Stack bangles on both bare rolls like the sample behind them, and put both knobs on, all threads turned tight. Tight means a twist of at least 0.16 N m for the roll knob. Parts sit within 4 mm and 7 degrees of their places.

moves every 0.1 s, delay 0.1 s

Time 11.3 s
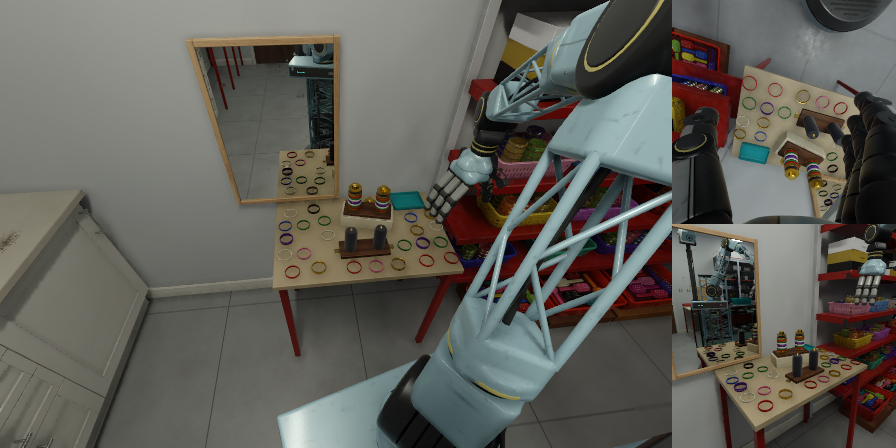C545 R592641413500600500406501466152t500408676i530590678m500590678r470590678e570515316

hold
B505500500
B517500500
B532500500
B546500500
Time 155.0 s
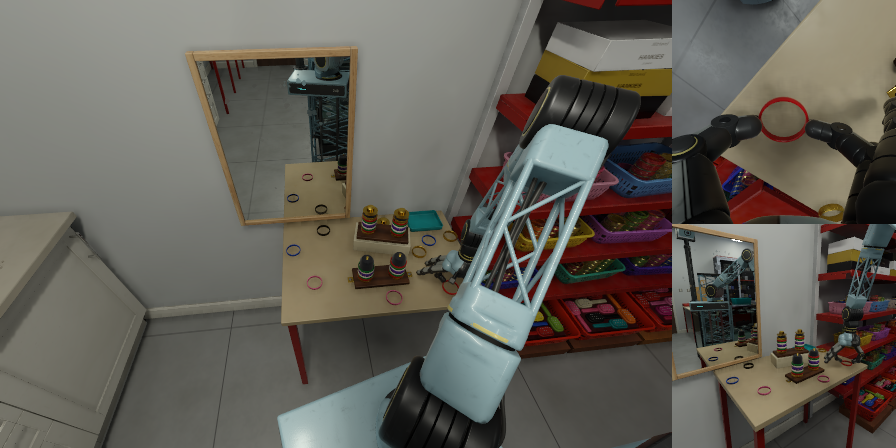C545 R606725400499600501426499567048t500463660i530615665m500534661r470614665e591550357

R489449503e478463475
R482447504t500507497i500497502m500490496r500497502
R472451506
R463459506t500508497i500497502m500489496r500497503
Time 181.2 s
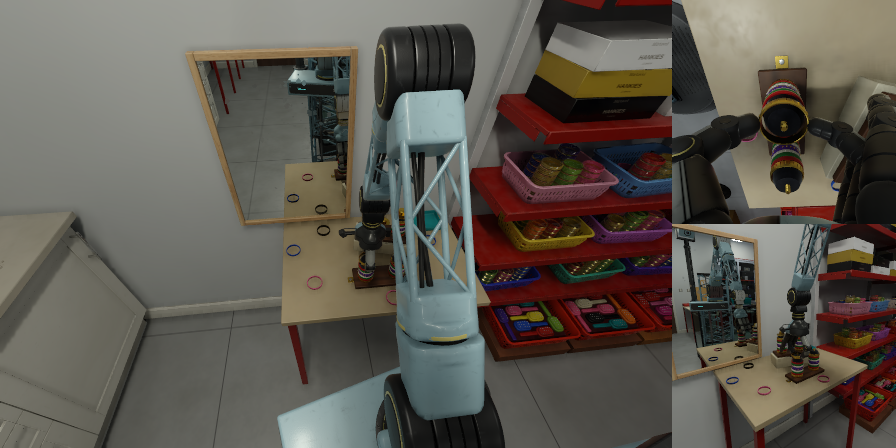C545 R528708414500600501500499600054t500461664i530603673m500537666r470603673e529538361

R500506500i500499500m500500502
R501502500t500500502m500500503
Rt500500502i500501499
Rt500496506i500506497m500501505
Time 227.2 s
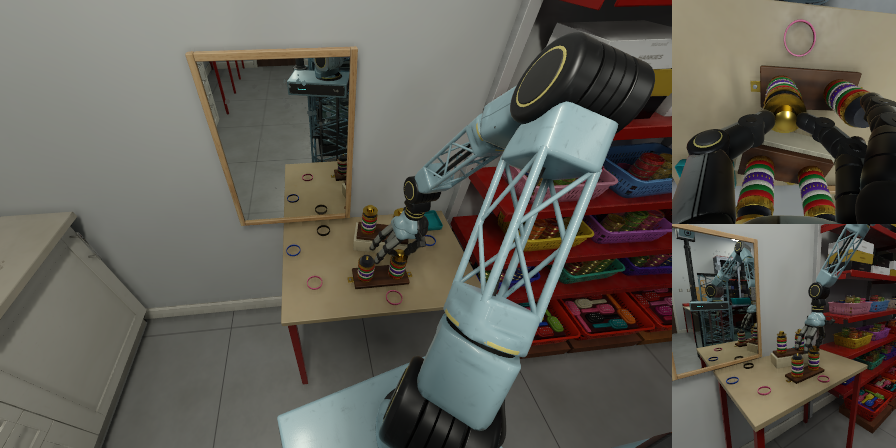C545 R559700418495600500400495498023t500478674i530596676m500524678r470597675e581539352

R501501503500557500500
R501501503500557499500
R501501503500554499500
R502501503500546499500
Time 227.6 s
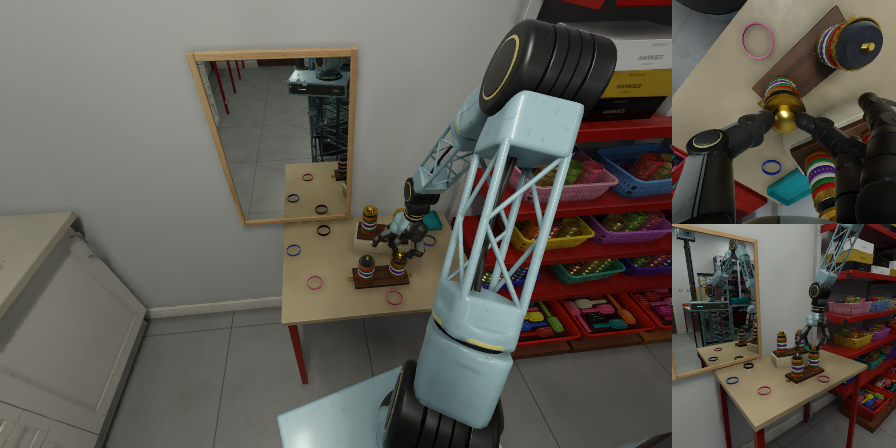C545 R559700417496600503429495570023t500477675i530594676m500523677r470595676e567535354

R502500503501536500500e482498503
R502500503501526500500
R503501503500517500500
R503501503500508499500
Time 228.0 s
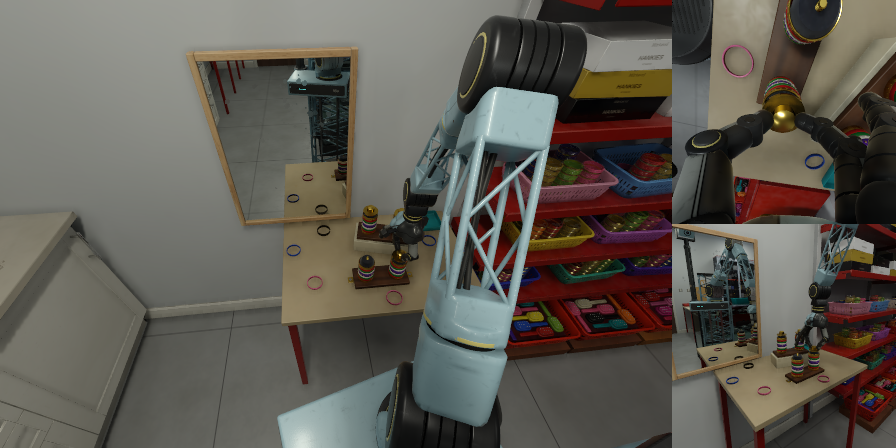C545 R558700417498600505469495595023t500476675i530594676m500522677r470595676e559534355

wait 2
Rt500513496m500481493
Rt500505499m500493498
R503500502t500499500m500500501
Rm500501500
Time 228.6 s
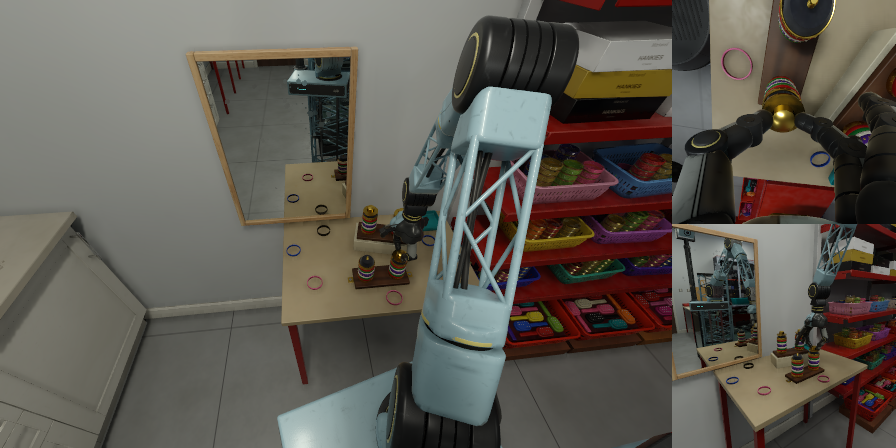C545 R559700418499600504473495596025t500474675i530594676m500523678r470595676e557533355

hold
Rt500500499m500501499
Rt500498500m500503500
Rt500493500i500509496m500507500r500508496
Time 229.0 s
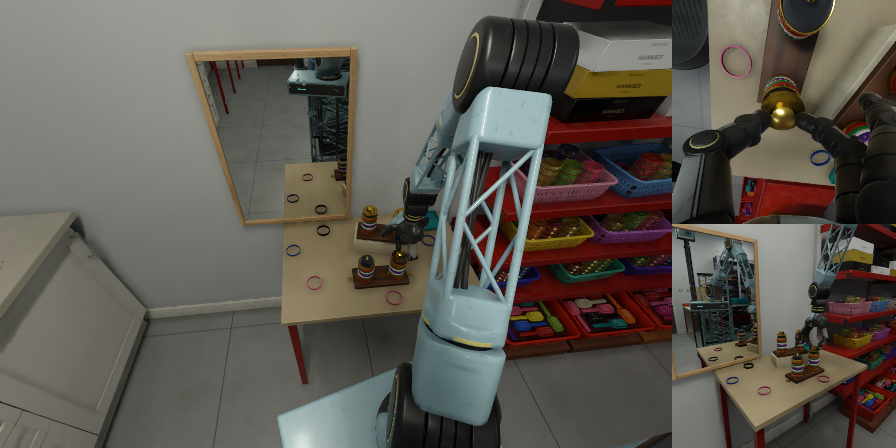C545 R559701418499600505473495596029t500472675i530594676m500524678r470595676e557534355

Rt500489500i500517491m500510500r500517491
R500500500t500491500i500517491m500508500r500517490
Rt500496500i500516489r500516489
Ri500515489r500513490
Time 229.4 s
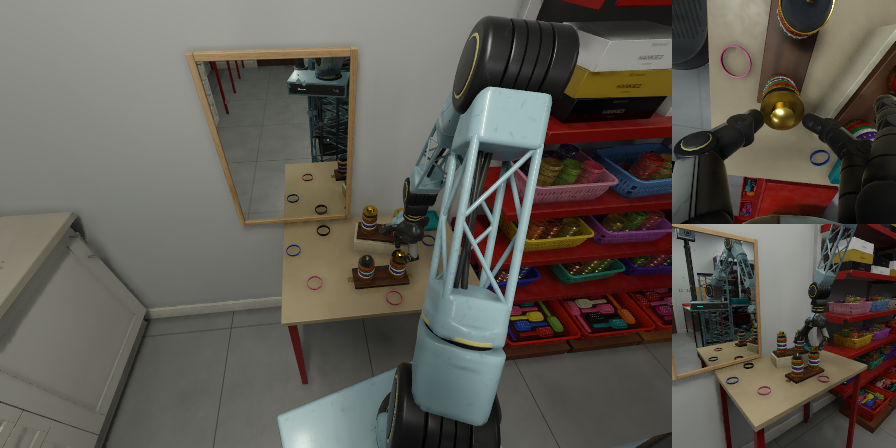C545 R559701418499600505473495596047t500463675i530612667m500534678r470612666e557534355

Rr500511491
Ri500507494r500507494
R500500500500498500500r500506495
R500500501500480500500i500502498r500506495
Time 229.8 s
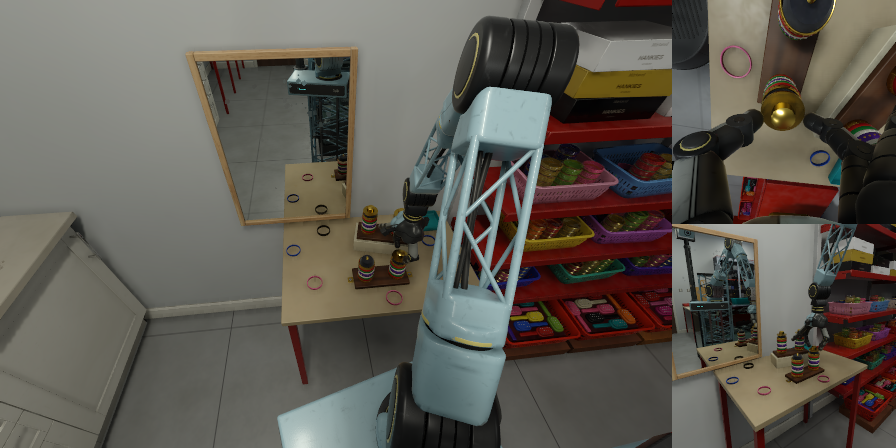C545 R559701418499600505471495596048t500463675i530621660m500534678r470622659e557534355

R500500501500459501500i500505496r500505496
R501500501500447501500r500501499
R501500501500445501500i500502498r500499501
R500500501501444501500
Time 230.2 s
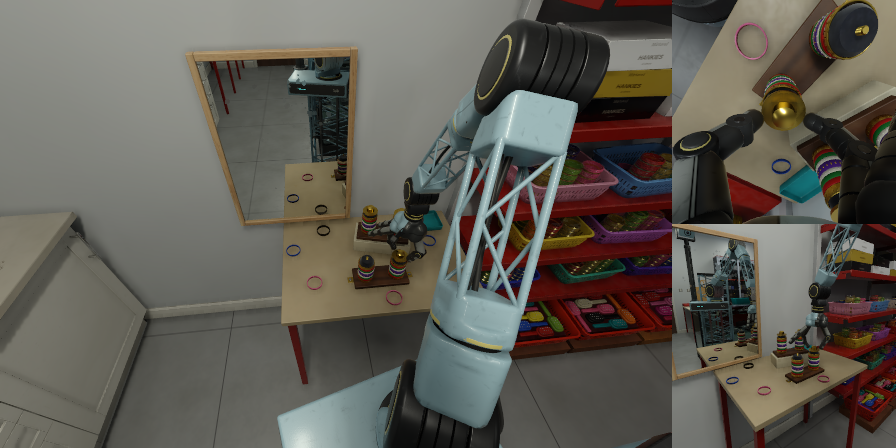C545 R559701418496600503424495565048t500463675i530625657m500534678r470626656e565535354

R500500500500444501500
R500500500500445501500
R499500501500445501500
R499500501501445501500
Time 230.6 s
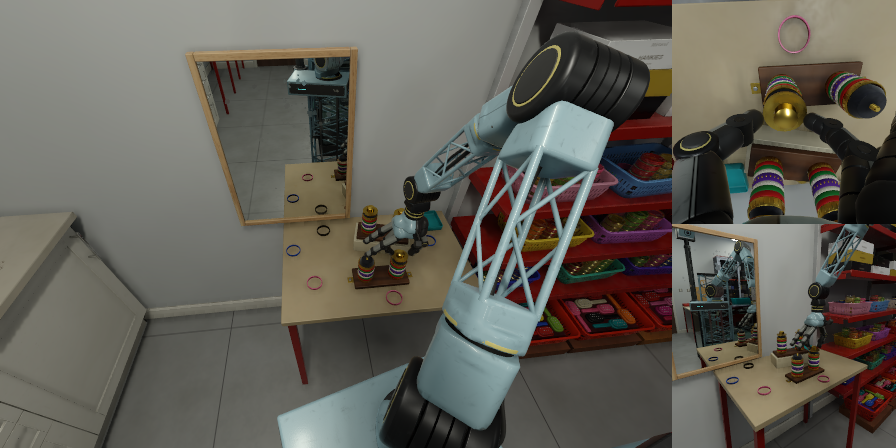C545 R559701418495600499401495489048t500463675i530624657m500534678r470625657e579539353

R499500500501445501500
R499500500500446500500
R499500500500446500500
R499500500500447500500
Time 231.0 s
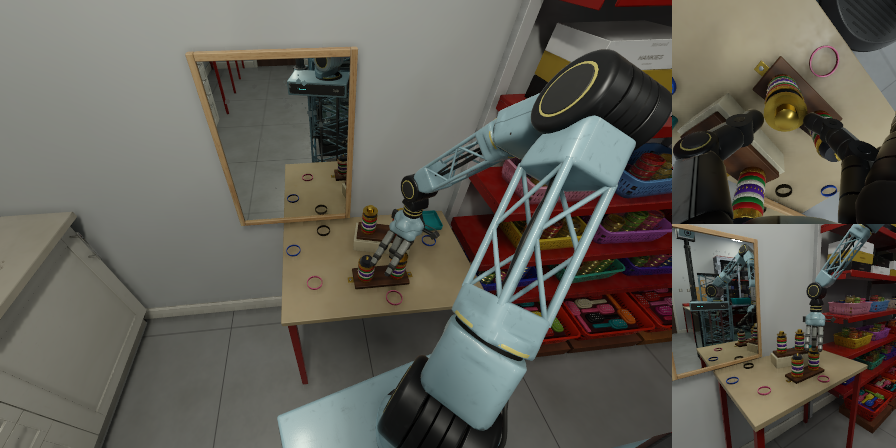C545 R559700418497600496446495416048t500463675i530624657m500534678r470625657e593546352

R499501499500448501500e524516498
R499500500500448501500t500503500m500497500
R500500500501449500500t500507500m500493500
R500500500501461500500t500510500m500490500
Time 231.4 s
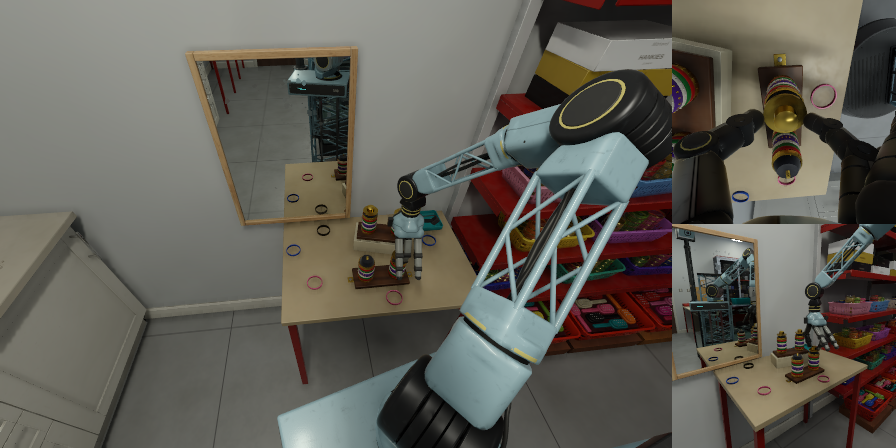C545 R559700418501600495519495402043t500466675i530624657m500532678r470625657e602552351

R499500499500480500500t500511500m500489500
Rt500511500m500490500
Rt500499500m500498499r500499501
Rt500502498i500495504m500491496r500495504
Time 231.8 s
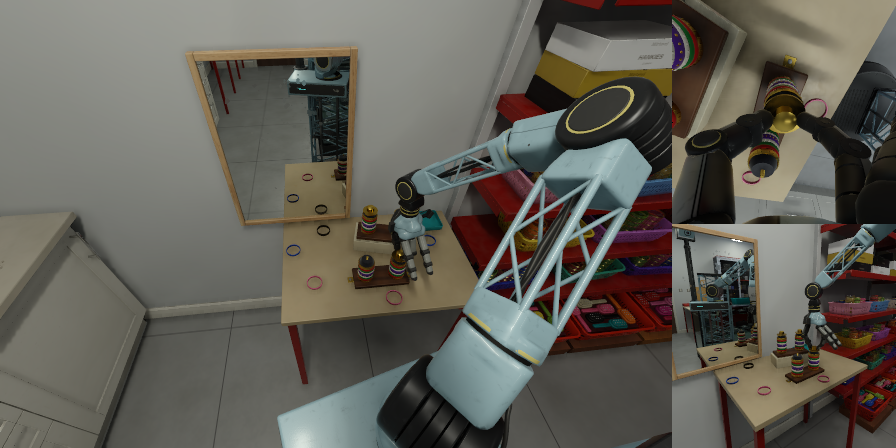C545 R559700418502600495536495407027t500475676i530624657m500525679r470625657e603553351

Rt500508496i500493506m500481492r500493506
R499500501500511500500t500512495i500493506m500476490r500493506
R499500501500531500500i500492506r500492506e491493501
R500500501500547500500t500514495i500492506m500475490r500492506
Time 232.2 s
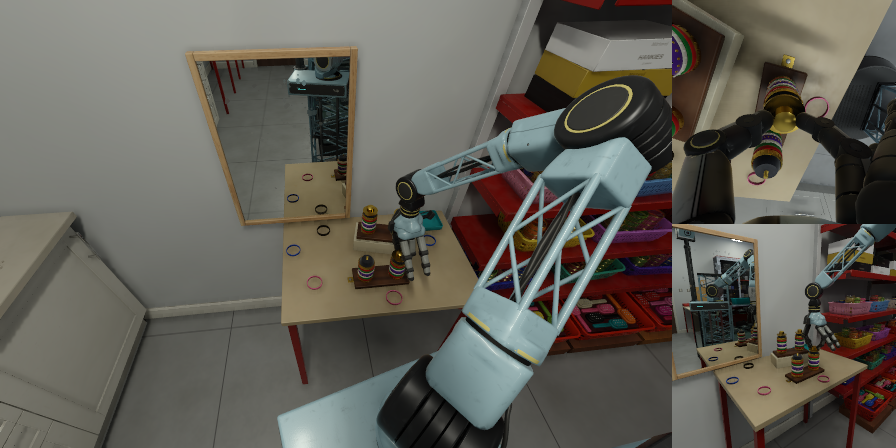C545 R559700418501600495526495404025t500475674i530618663m500524677r470618663e603553351

R500500501500553500500i500492506r500492506
R499500502499554500500i500492505r500492505
R499500502499554500500t500513496i500492505r500492505
R500500502499555500500i500493504r500493504
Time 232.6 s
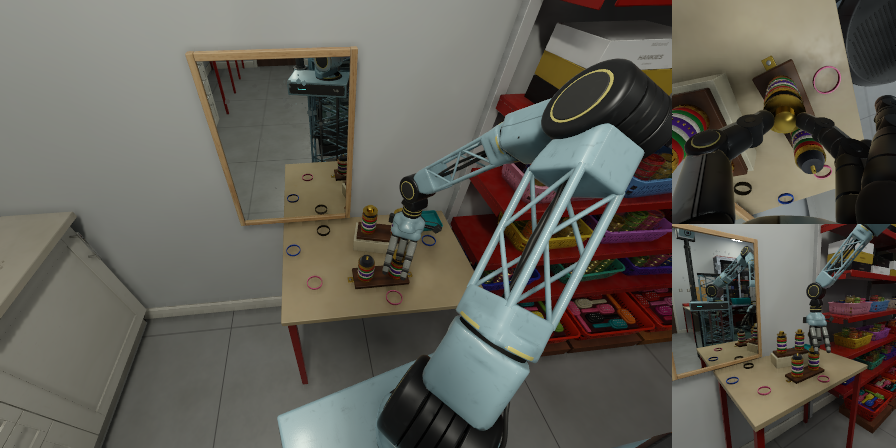C545 R559701418497600496454495412024t500477674i530608670m500524677r470608670e596547352

R500500502500555499500i500492504r500493504
R500500503500555499500e476488502
R500500503500554500500i500495503m500474490r500495502
R500500503500554500500i500495502
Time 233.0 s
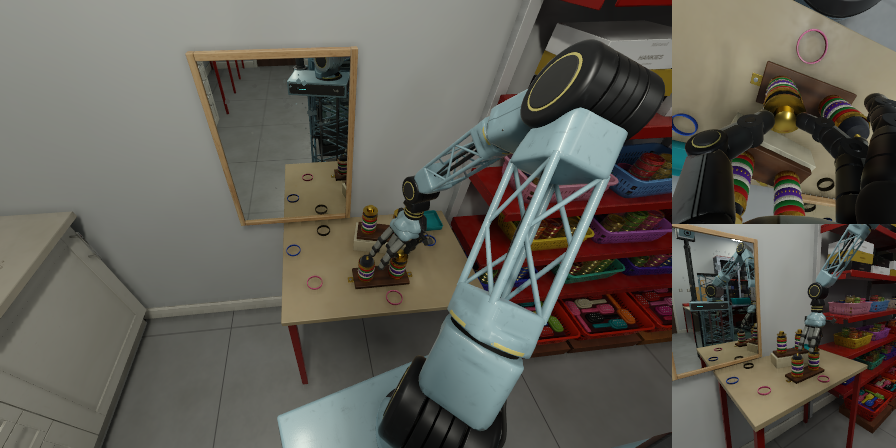C545 R559701418496600498405495470024t500477674i530599674m500524677r470600674e586541352

R501500504500556500500r500497501
R501500504500557500500r500496502
R501500503500557500500
R501500503500556499500
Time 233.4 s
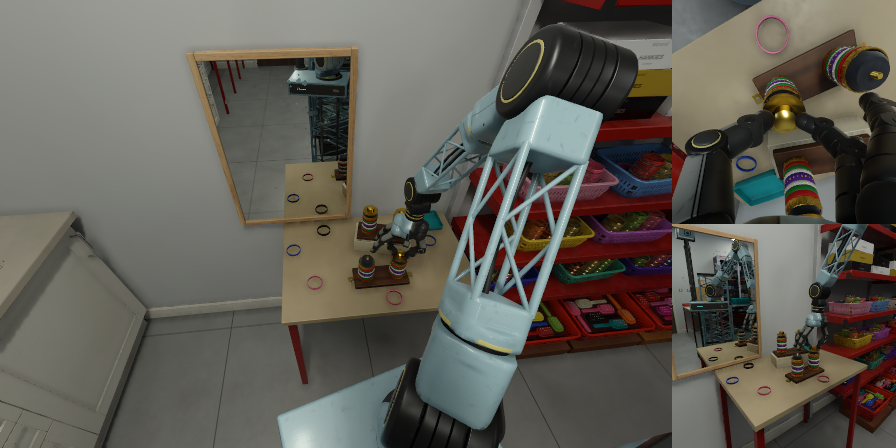C545 R559700417495600502412495546024t500476674i530595676m500523677r470596676e574537353

R502500503500550499500
R502500503501542499500
R503500503501531500500
R503500503500522500500
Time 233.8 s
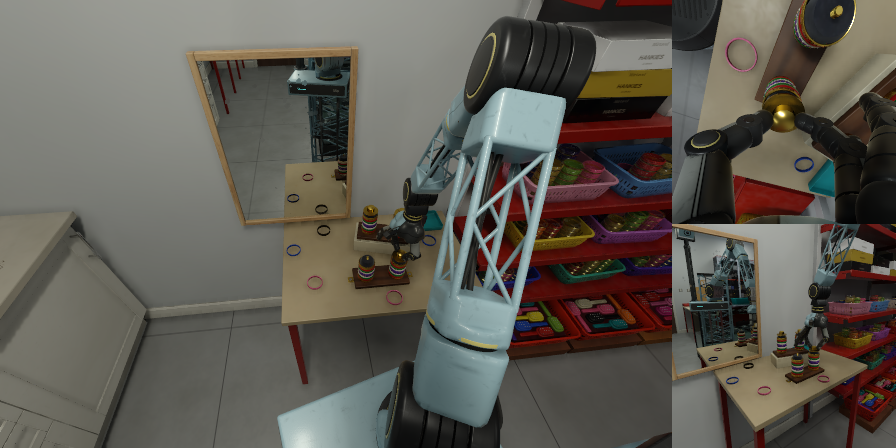C545 R559700418498600504462495593023t500475675i530595676m500522677r470594677e560534355

R503500502500512500500m500477491
hold
hold
Rt500512496m500482493
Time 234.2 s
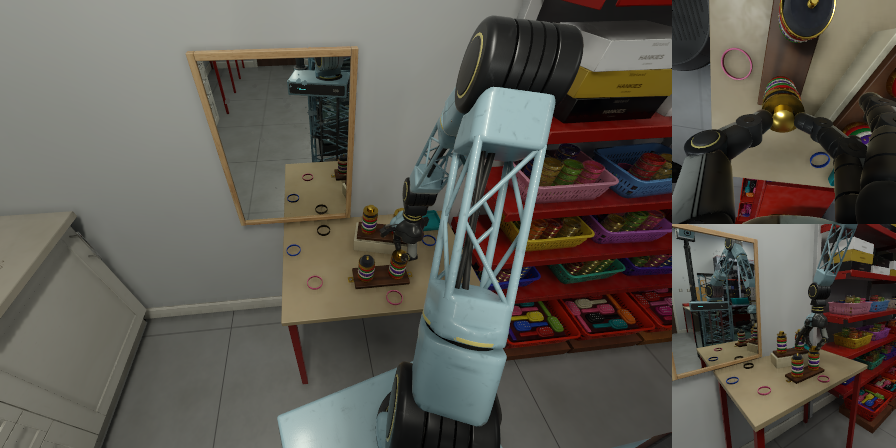C545 R559700417498600504472496596024t500475675i530595676m500522677r470594677e558534355

Rt500504499m500493498
Rt500499500m500500501
Rm500501500
hold
Rt500499500m500501499
Rt500498500m500502500
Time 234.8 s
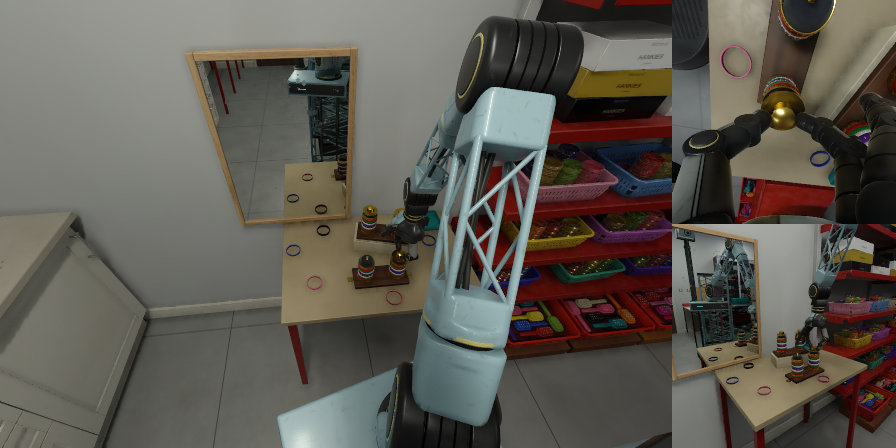C545 R559701418498600504472495596027t500473675i530595676m500523678r470594677e558534355

Rt500493500i500508496m500507500r500509496
Rt500489500i500516491m500510500r500517491
Rt500492501i500517491m500508501r500518489
Rt500496501i500516490m500505501r500515490
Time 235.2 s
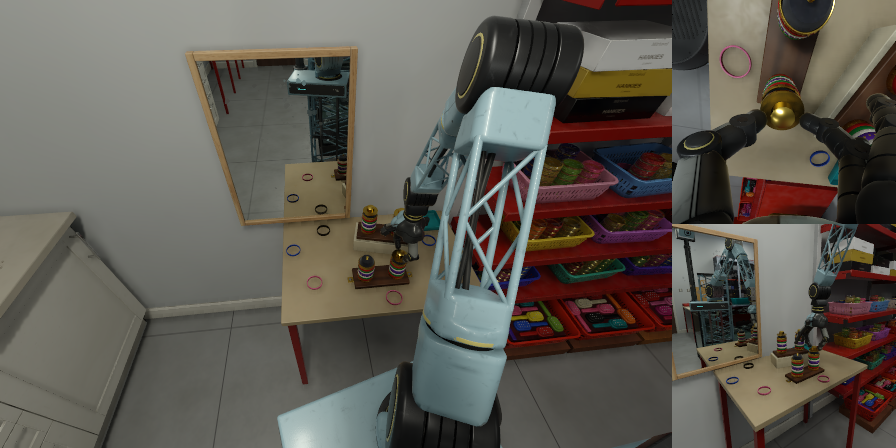C545 R559700418498600505472495596042t500465675i530605671m500531677r470606671e558534355

Ri500513490r500514490
Ri500511491r500511491
Rr500507494
R500500501500498500500
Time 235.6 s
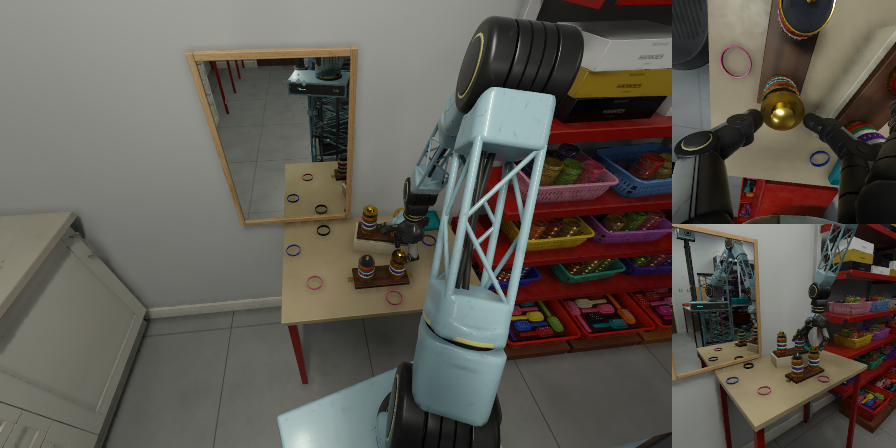C545 R559700418498600505472495596047t500463676i530621659m500534678r470620661e558534355

R500501501500481500500i500502498r500505496
R500501501500459500500r500505496
R501501500501447500500r500502498
R501500501501444501500
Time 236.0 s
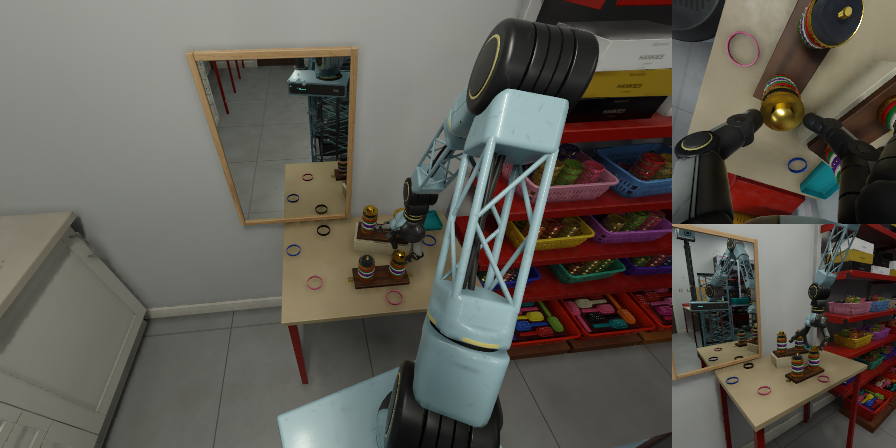C545 R559701418497600504438495579047t500463676i530624657m500534678r470626656e562535354

R500500501500444501500r500499501
R500500501500445501500
R499500500500445501500
R499500500500445501500
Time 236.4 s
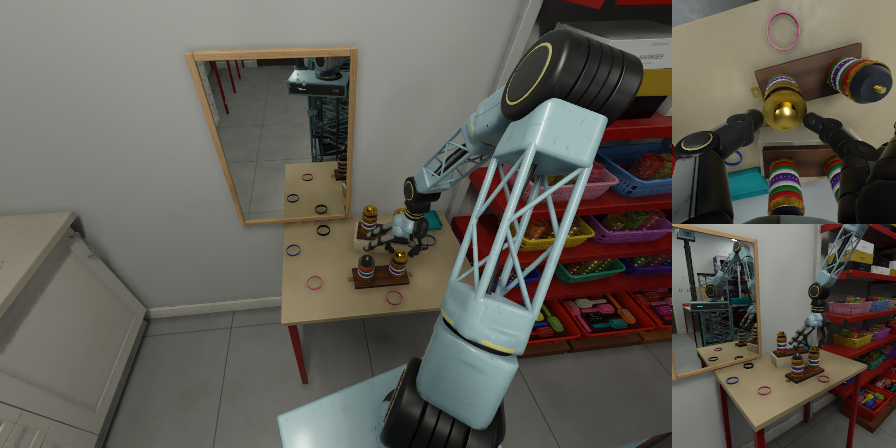C545 R559701418495600500400495499047t500463676i530624657m500534678r470625657e580539353

R500500501500446500500
R499500501501447500500
R499500500501447501500
R499500499500447501500
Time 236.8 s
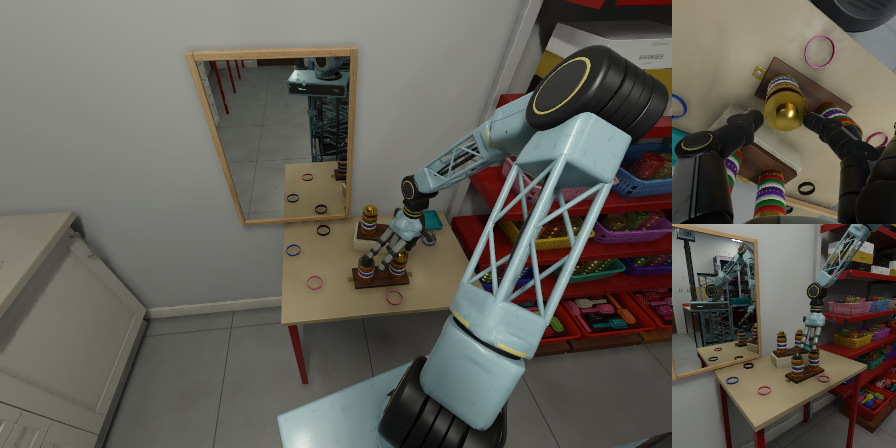C545 R559701418496600497430495429047t500463676i530624657m500534678r470625657e591545352

R500500500500447500500
R499500500500448500500t500501500m500499500
R498500500500448500500t500504500m500496500e522516499
R499500500500449500500t500508500m500492500
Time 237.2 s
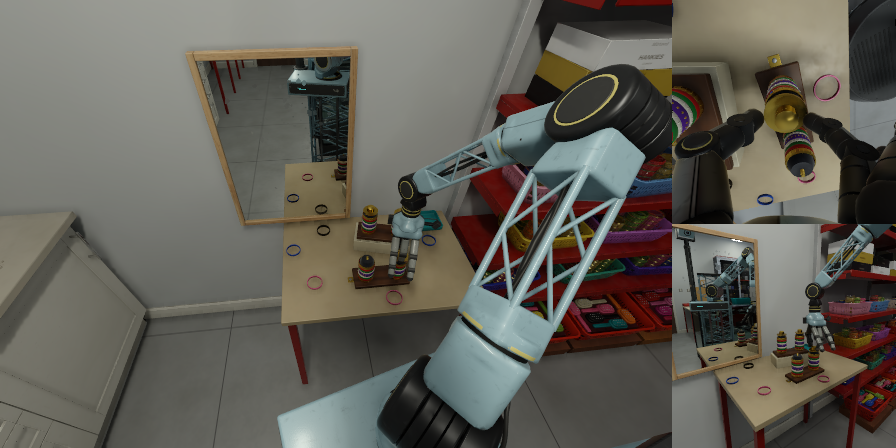C545 R559701418499600495489495401047t500464676i530624657m500534678r470625657e598549352

R499501500500459501500t500510500m500490500
R499500500500478501500t500512500m500489500
Rt500501499i500500501m500498499
R500500500t500503498i500498502m500491496r500498502
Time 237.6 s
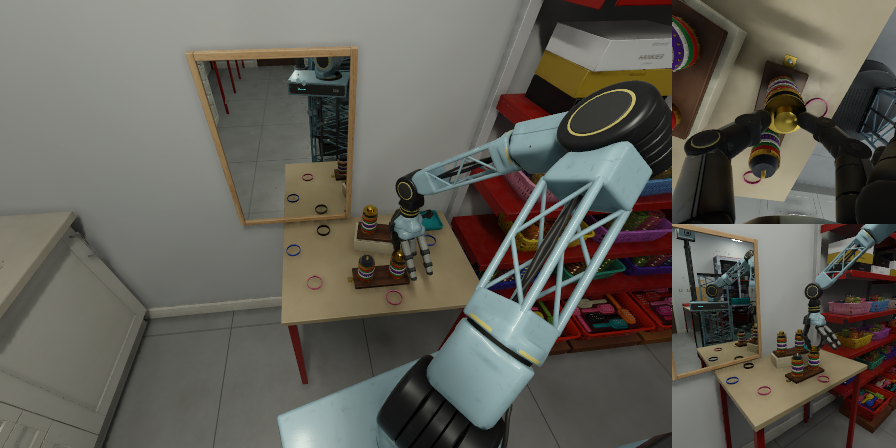C545 R559701418501600495536495407028t500474676i530625656m500526679r470625657e605554351

Rt500508496i500494505m500481492r500494505
Rt500513495i500493506m500475490r500491508
R500499501501510500500i500492506r500492507
R500499501500529499500t500515495i500492506m500475490r500492506
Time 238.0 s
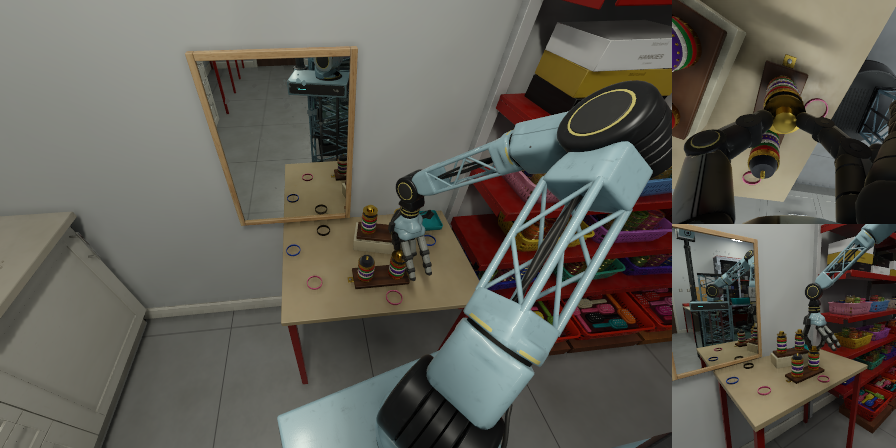C545 R559701418501600495535495406026t500475675i530619661m500524677r470618663e605554351

R500499502500545499500i500492506r500492506
R500499502500553500500i500492505
R500499502500555500500i500492505m500474490r500498501
R500499502499555500500t500513495i500492505e480487502
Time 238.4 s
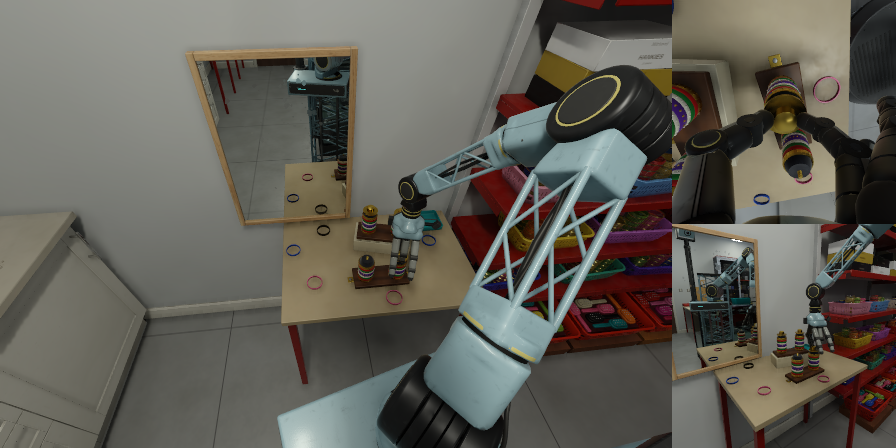C545 R559701418498600496473495404025t500476675i530609668m500524677r470609670e598549351

R500499502499554500500i500492505
R500499502499554500500i500492505r500497502
R500499503499555499500i500493504r500495503
R500499503500555499500
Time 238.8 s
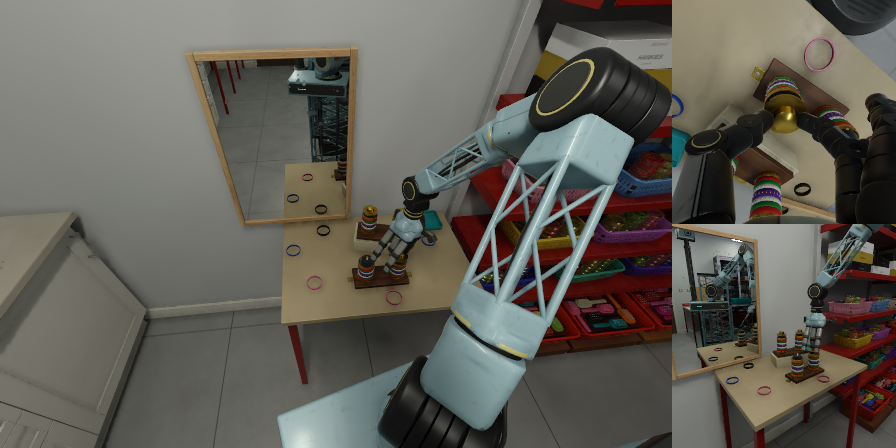C545 R559701418495600497414495450025t500476675i530600674m500524678r470607671e590544352

R500499503500555500500
R501499503500556500500
R501499503500557500500t500514495r500498501
R501499503501557499500
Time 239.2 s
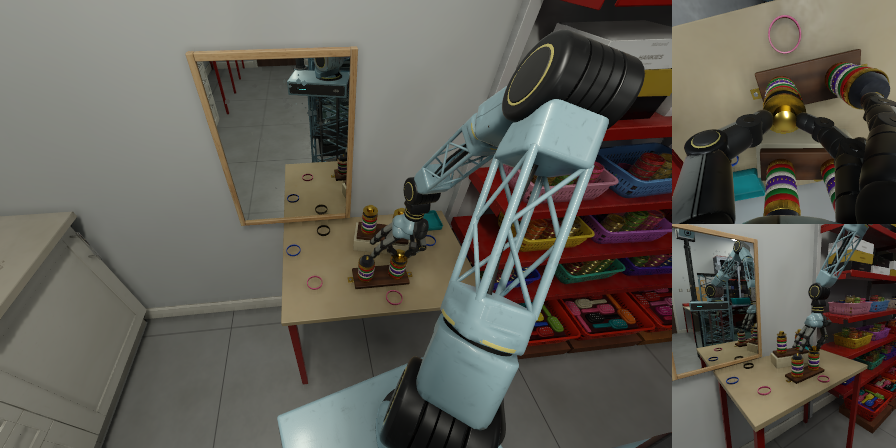C545 R559701418495600500403495526025t500475675i530597676m500523677r470603673e577539353

R502499503501557499500
R502499503500551500500
R501499502500543500500t500516494m500477490r500498501
R500499500501532500500
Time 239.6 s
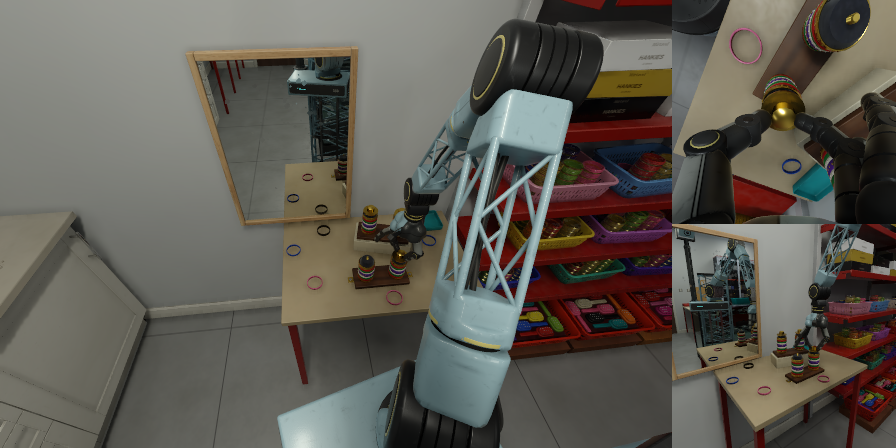C545 R560701418497600504447495584025t500473675i530597676m500521677r470602674e564535354

R498499500501523500500
R498499500501514500500
hold
hold
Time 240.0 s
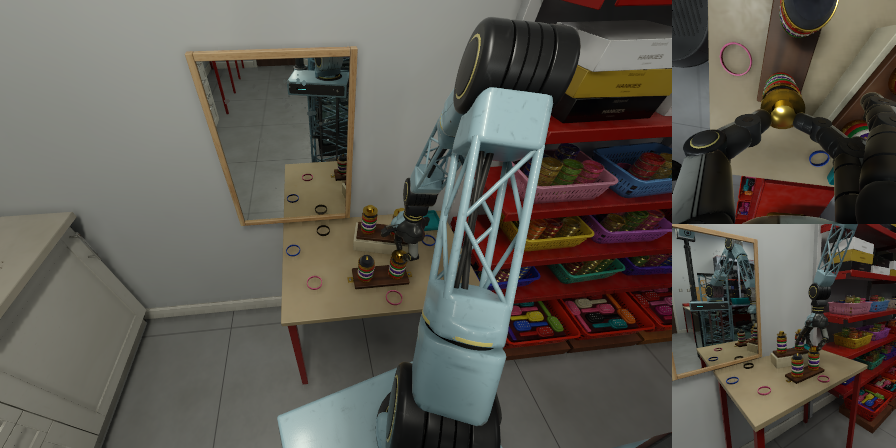C545 R560701418499600505472495596024t500473675i530597676m500520676r470600674e557534355

Rm500478491r500499500
Rt500512496i500505497m500484494r500503498
Rt500501499i500515491m500499499r500514491
Rt500492500i500521486m500512501r500518489
Rt500490501i500519488m500515502r500518488
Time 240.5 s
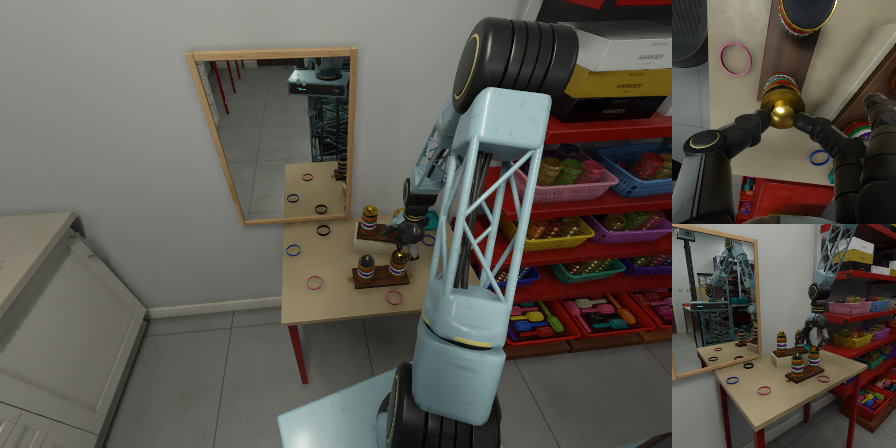C545 R560701418499600505472495596025t500472675i530602673m500520676r470604672e557534355

R499500500500501501500t500490501i500514489m500514502r500513489
Rt500495500i500509493m500507501r500504497
Rm500502500r500504497
R501499500r500505495
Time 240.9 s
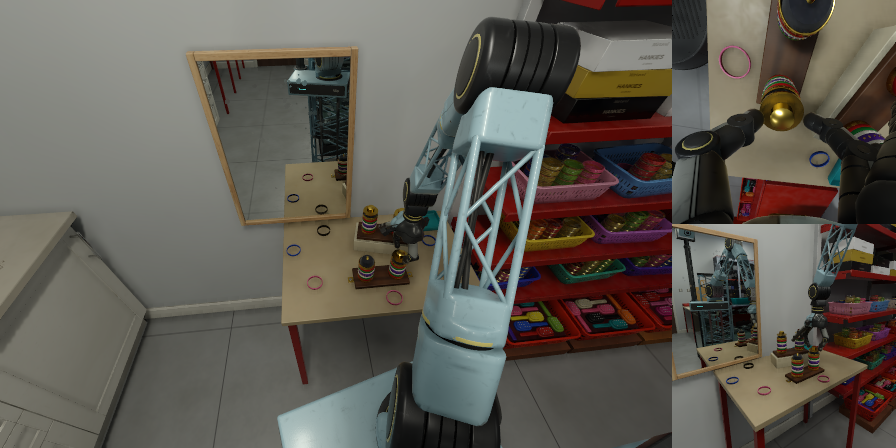C545 R559701418498600505472495596048t500463676i530622659m500535678r470619662e557534355

R501490500500498500500t500496500m500504500
R501478500500494500500t500493500m500507500r500506494
R500467501500489500500t500490500m500510500r500507494
R499463504500484500500t500488500m500511500r500506495
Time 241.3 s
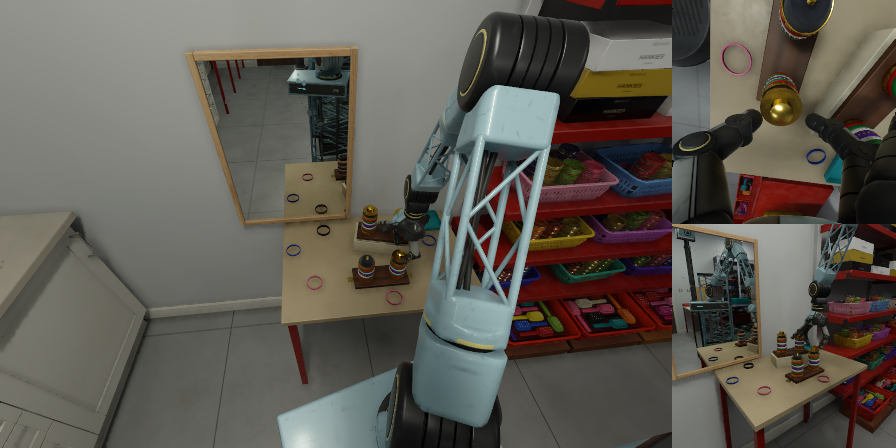C545 R559697418498600505468495595054t500460676i530625657m500538678r470619662e558532352

R499463512500482500500t500487500m500512500
R499465519499481500500t500487500m500512500
R498470527499481500500t500487500m500512500
R497475532500481500500t500488500m500512500
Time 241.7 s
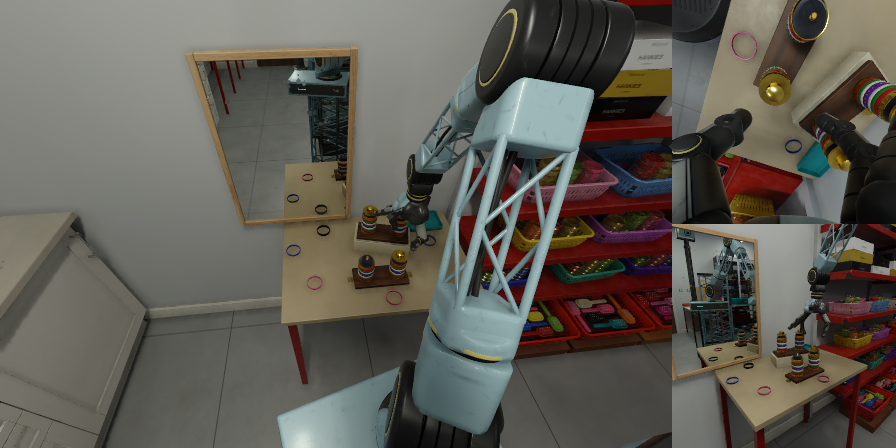C545 R559682422498600504446495584081t500447676i530625657m500552678r470625657e560526344

R498481535500481499500t500488500m500512500e511509509
R498484536500481499500t500487500m500511500e511512513
R498487538500481500500t500488500m500511500
R497489539500481500500t500488500m500511500
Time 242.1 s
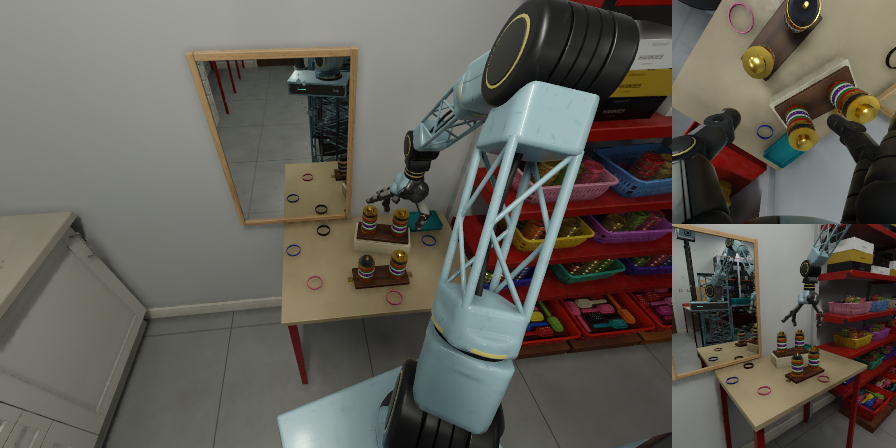C545 R558672438498600503423496563113t500431676i530625657m500568679r470625657e565531348

R496492540500481500500t500488500m500511500
R496495540501481500500t500486500m500511500
R497497540501481500500t500487500m500511500
R497499540501481499500t500490500m500510499
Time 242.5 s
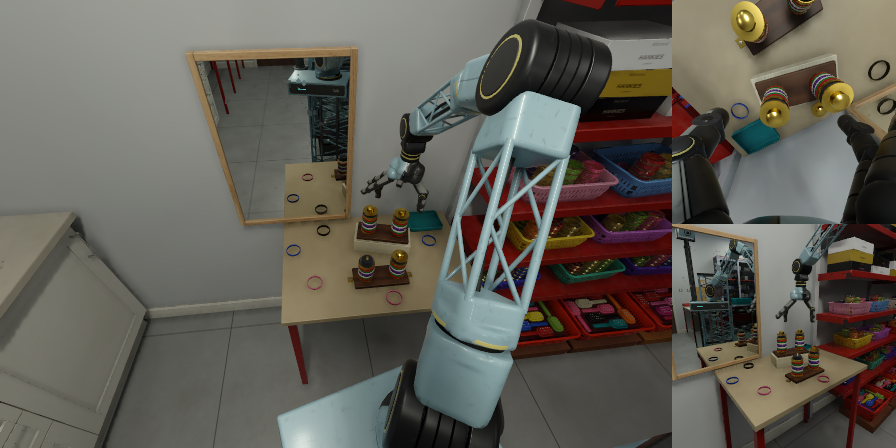C545 R557669452497600502409496542138t500418676i530625657m500580679r470625657e567537355

R497503540501481499500t500495500
R496507540501481500500t500496500m500503500
R497511538501481500500
R497516537501482500500
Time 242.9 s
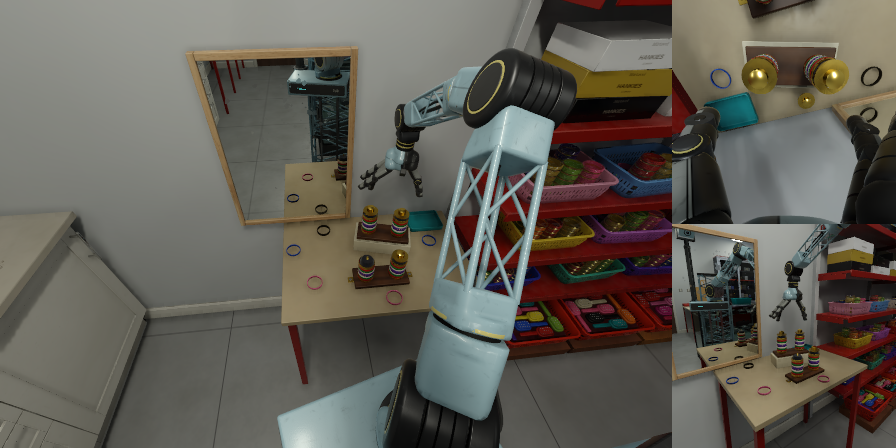C545 R555670471497600501401497512152t500408676i530625657m500590678r470625657e570552369

R497526536501487499500
R497537534
R498547527
R498552518
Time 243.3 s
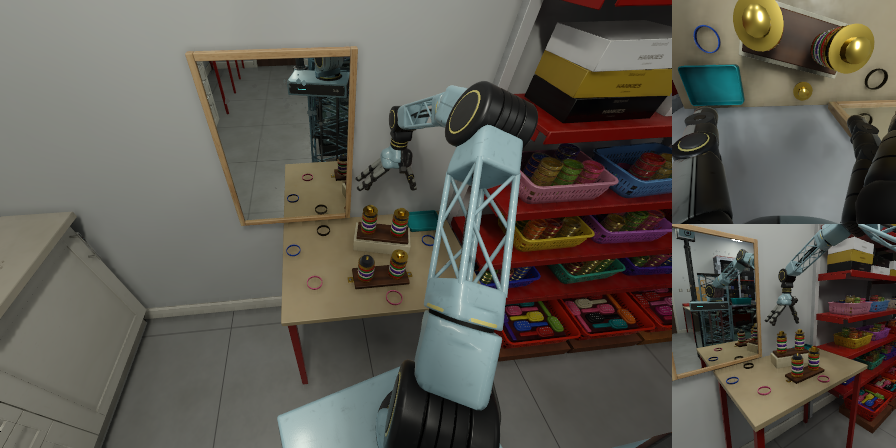C545 R555679484497600501400497497152t500407676i530625657m500590678r470625657e569565379

R499552510
R499550505
R499542501
R500532499501500500500
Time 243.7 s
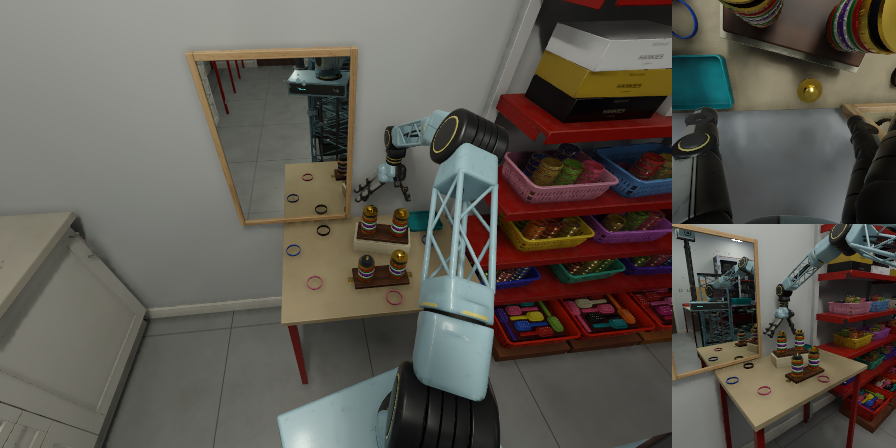C545 R554700490497600501400497497152t500407676i530625657m500590678r470625657e568580387

R501517499
hold
R500500500
hold
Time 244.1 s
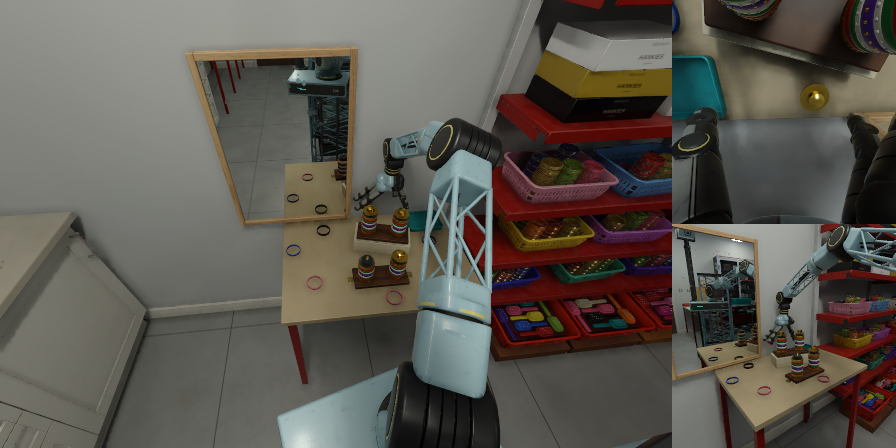C545 R554709490497600501400497497152t500407676i530625657m500590678r470625657e568584389

hold
R499503501
R498508503
R498515505
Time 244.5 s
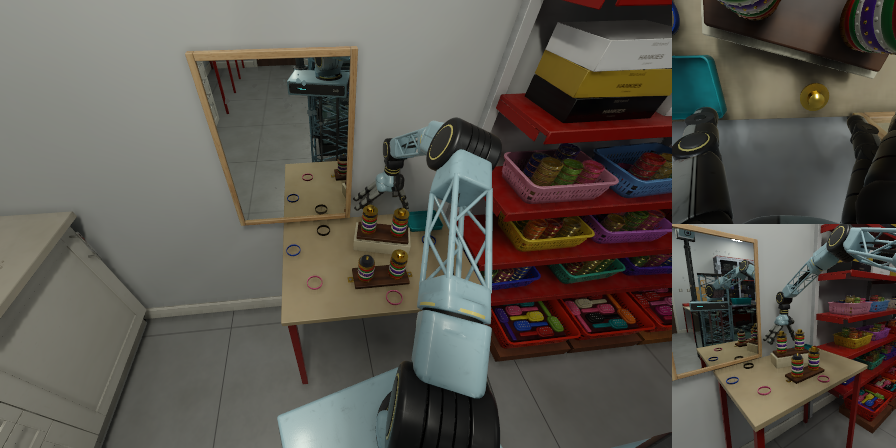C545 R554710490497600502400497497152t500407676i530625657m500590678r470625657e567586390

R498519506
R498522504
R498523502
R499523501
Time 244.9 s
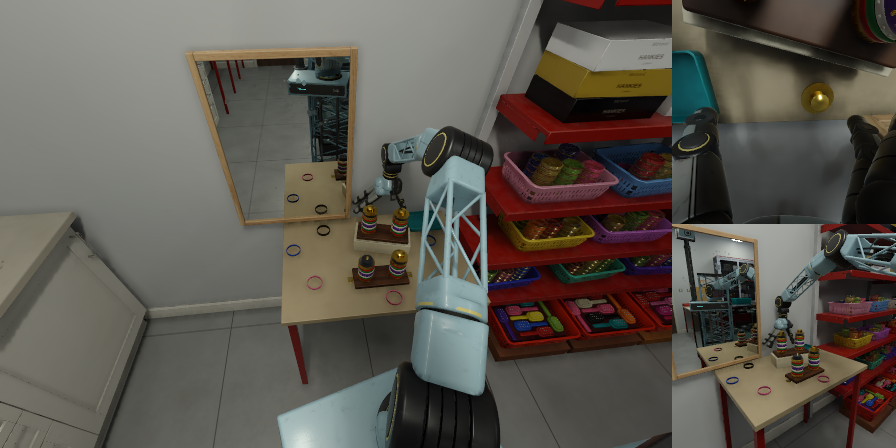C545 R553718492497600501400497497152t500407676i530625657m500590678r470625657e566593393

R500522500
R500520499
R500517500
R501513500e503510502
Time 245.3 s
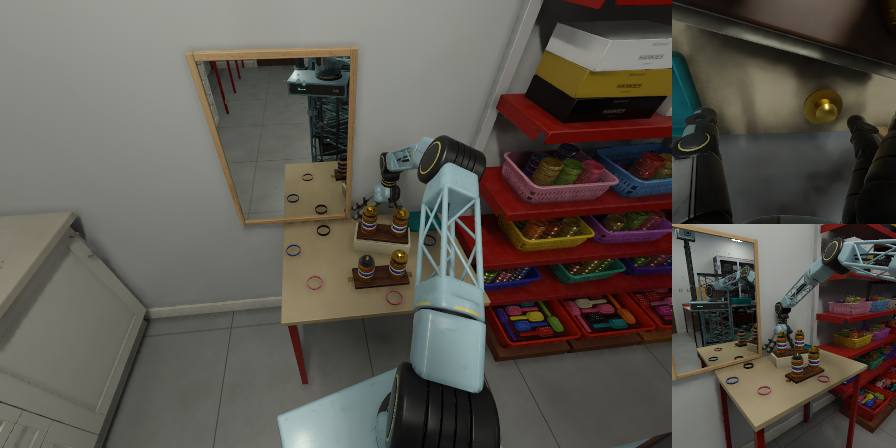C545 R553726492497600501400497497152t500407676i530625657m500590678r470625657e566597394

R501510500
R501505500
hold
Rt500502500m500499500
